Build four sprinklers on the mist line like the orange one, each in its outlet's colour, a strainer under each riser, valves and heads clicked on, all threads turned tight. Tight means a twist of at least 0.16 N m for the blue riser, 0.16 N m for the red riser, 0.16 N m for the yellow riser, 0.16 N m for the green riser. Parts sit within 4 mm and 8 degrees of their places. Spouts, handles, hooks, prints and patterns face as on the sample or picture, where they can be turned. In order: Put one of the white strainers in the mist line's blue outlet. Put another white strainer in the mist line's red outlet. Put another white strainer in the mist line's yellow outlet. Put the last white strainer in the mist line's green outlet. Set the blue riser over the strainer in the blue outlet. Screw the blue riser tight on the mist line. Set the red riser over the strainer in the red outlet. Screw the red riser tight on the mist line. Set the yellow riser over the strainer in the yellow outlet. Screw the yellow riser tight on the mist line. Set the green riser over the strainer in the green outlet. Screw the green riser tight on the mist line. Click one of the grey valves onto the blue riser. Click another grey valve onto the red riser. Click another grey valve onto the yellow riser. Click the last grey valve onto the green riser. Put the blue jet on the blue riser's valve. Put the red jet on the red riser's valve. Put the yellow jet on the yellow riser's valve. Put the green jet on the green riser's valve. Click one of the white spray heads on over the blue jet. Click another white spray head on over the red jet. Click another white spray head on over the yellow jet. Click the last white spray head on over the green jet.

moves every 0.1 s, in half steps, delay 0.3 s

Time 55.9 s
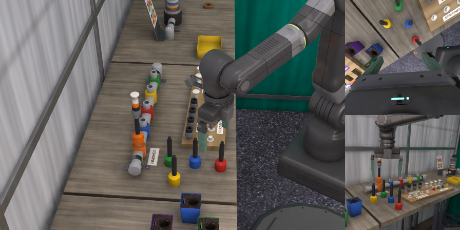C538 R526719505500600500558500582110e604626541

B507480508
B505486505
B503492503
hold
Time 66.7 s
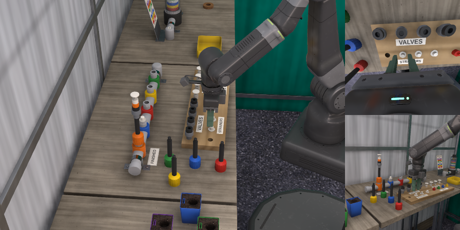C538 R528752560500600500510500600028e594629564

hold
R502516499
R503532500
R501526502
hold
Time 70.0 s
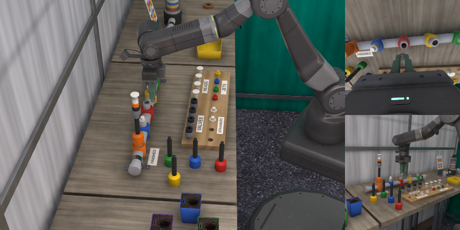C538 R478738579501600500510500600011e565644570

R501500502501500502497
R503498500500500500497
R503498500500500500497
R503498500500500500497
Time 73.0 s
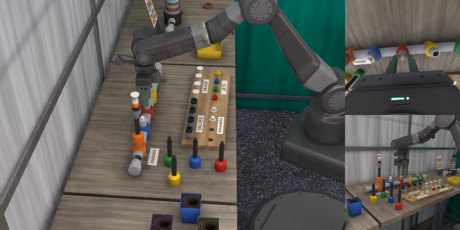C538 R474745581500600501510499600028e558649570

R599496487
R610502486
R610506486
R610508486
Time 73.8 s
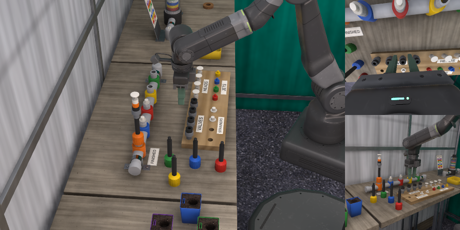C538 R507741576500600501510499600028e582634570

R565544490499500498500
R542536495
R522522499
hold
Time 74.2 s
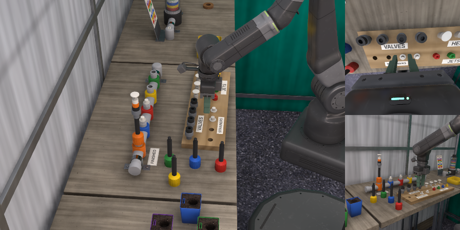C538 R527749573500600501510499600028e595628569

hold
hold
R501518502
R501534502
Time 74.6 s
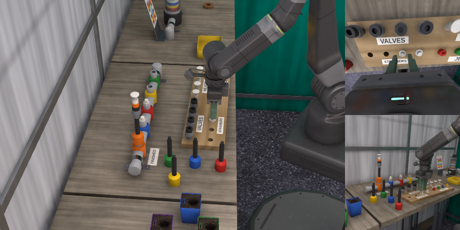C538 R531753573500600500510500600028e595628569

R500526500
R500508500
hold
hold
R501498502500500500481
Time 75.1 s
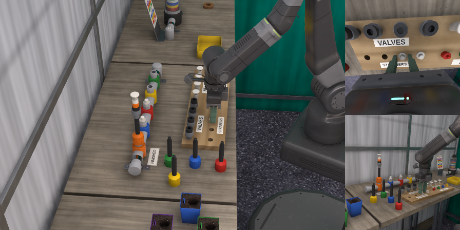C538 R530758573500600500510500600028e591630568

hold
hold
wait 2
R502500499500500500496
hold
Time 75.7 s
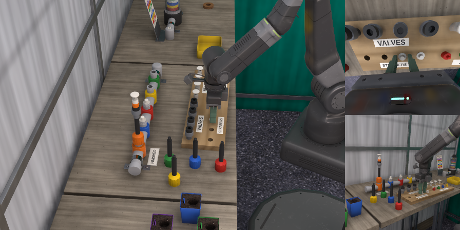C538 R530758573500600500510500600022e591630568

R501500502
R501496502
R501478502
R498456501
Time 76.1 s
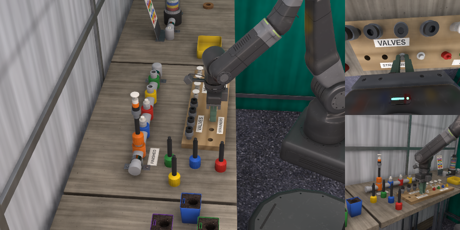C538 R530758573500600500510500600011e591630568

R483434511
R463424524
R440430536
R424446546
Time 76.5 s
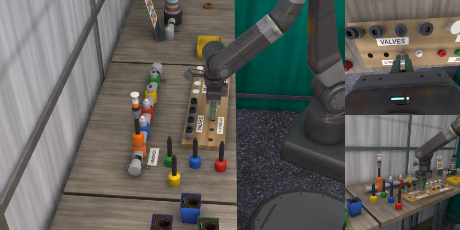C538 R530752573500600500510500600011e595629569

R413460552
R410470554
R408484554
R408494554
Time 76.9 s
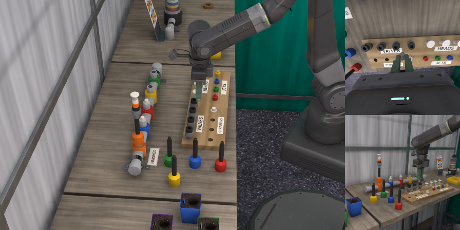C538 R516738581501600500510500600011e594629572

R409506555
R410512554
R418514548
R432514540
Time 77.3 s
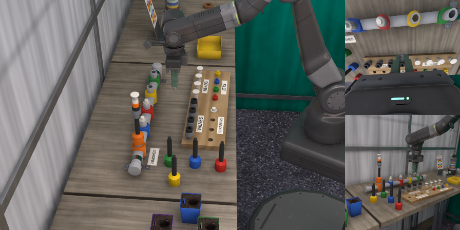C538 R495735593501600500510500600011e579635575

R454510528
R472506519
R487500510
hold
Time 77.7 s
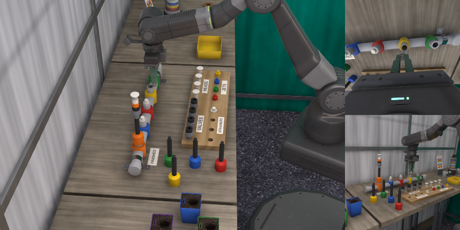C538 R479739603501600500510500600011e563645580

R503498500
hold
hold
hold
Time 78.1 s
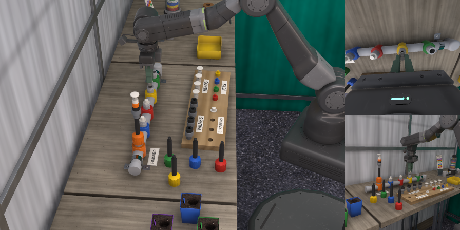C538 R476739604501600500510500600011e560649581

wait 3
R503502500
R504506499
R504510499
R503512500
R503518500
R503522500
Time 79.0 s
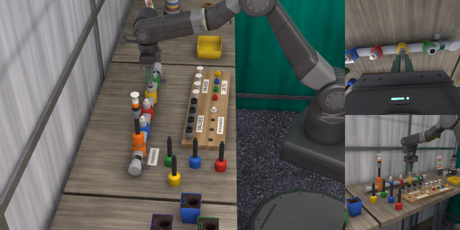C538 R476740604500600500510500600011e559649581

R503514500
R503504500
hold
hold
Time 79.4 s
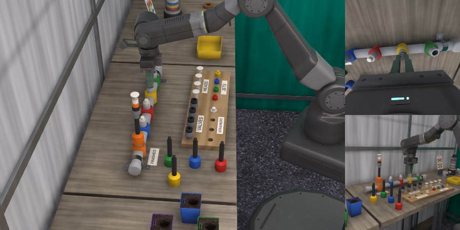C538 R476744604501600500510500600011e558650581

R503500500500500500517
hold
hold
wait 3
R503486500
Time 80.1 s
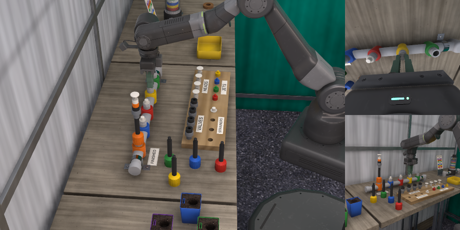C538 R476745604501600500510500600015e558650581

R503464500
R527460492
R570480479
R600496469
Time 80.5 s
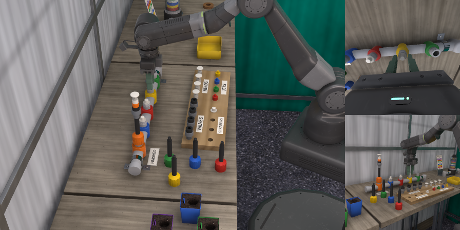C538 R476744604501600500510500600028e558650581

R609504464
R607506465
R608508467
R607514465
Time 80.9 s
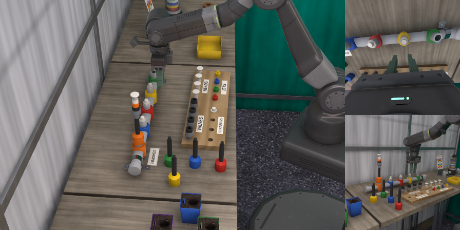C538 R488740600500600500510500600028e569641579

R607522465
R598532470
R586542474
R565544480
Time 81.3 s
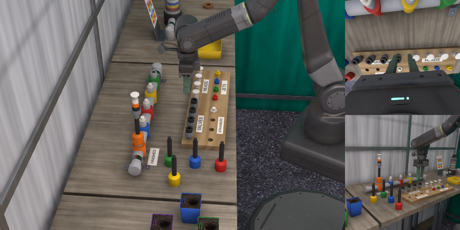C538 R511742592500600500510500600028e586632576

R542536485
R522522493
hold
hold
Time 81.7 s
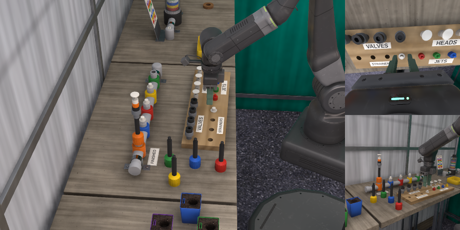C538 R529750587500600500510500600028e595628574

hold
hold
R500518500
R501534502
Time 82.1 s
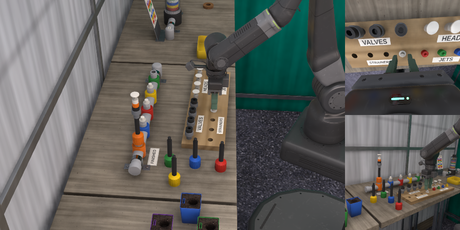C538 R532753586501600500510500600028e595628573

R503526500
R503508500
hold
hold
R500498500498500501481
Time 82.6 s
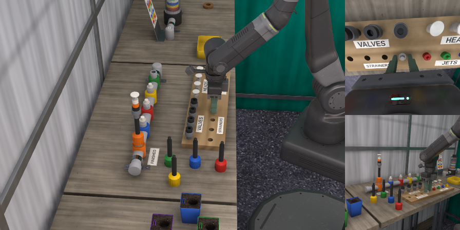C538 R532758586501600500510500600028e591630573

hold
hold
R503500500
hold
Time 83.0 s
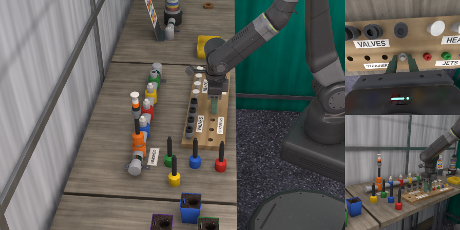C538 R532758586500600500510500600028e591630573

R503500500500500500496
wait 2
R501496502
R501476502
R495454504
R476440521
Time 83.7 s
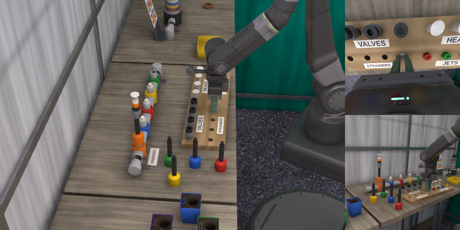C538 R532758586500600500510500600011e591630573

R451436541
R432438555
R422444560
R419454565
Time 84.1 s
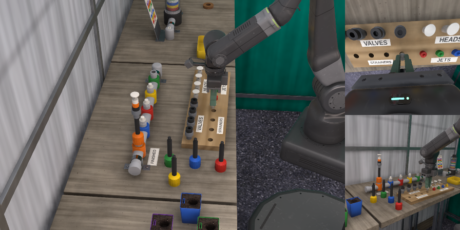C538 R530750587500600500510500600011e596628574

R416466568
R414480569
R413492567
R413504570
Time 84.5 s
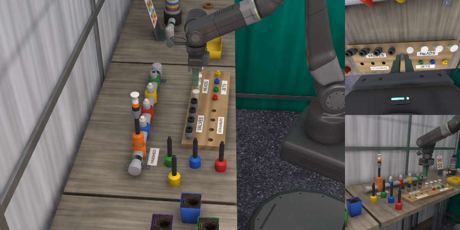C538 R514738600500600499510501600011e589630579

R414512569
R424514561
R435514553
R454510538
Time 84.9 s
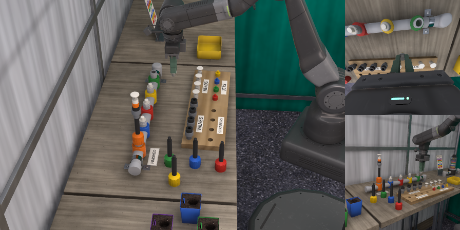C538 R494736615501600499510501600011e573639585

R470506523501500502500
R487500510
hold
R503498500
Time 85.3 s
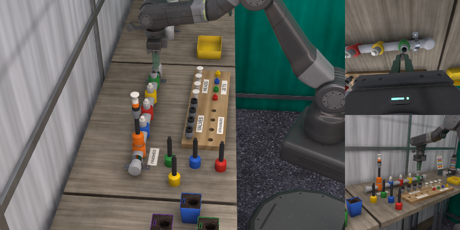C538 R480739627501600499510501600011e560650592

hold
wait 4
R503502500
R503506500
R503510500
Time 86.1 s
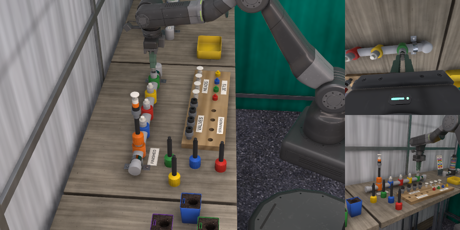C538 R478739628500600500510500600011e558651592

R503512500
R503520500
R503524500
hold
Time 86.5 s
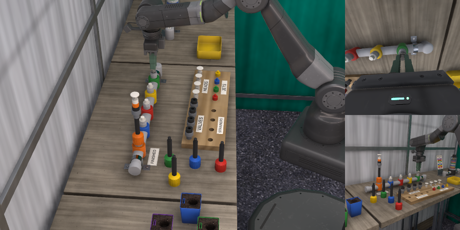C538 R478741628500600500510500600011e558651592

R502502499
hold
hold
R502500499500500500519
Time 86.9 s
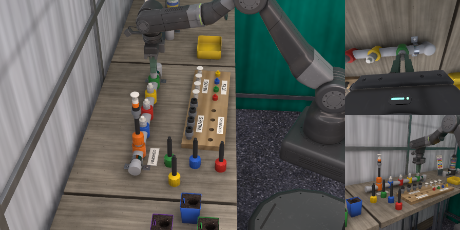C538 R478745628500600500510500600011e557652593

hold
hold
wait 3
R503486500
R503464498
